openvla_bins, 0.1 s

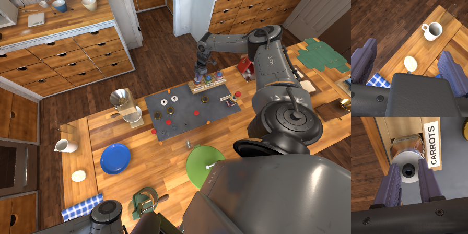R 174 -300 897, 0 37 93, 36 87 -34, 28. L -624 289 325, -58 -13 81, 58 -76 30, 94. Base. Head -54 69. Camera 1769, 0 -36 -93

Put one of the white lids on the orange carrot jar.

128 123 117 128 128 128 76 128 128 128 128 128 128 255 128 128 128 128 128
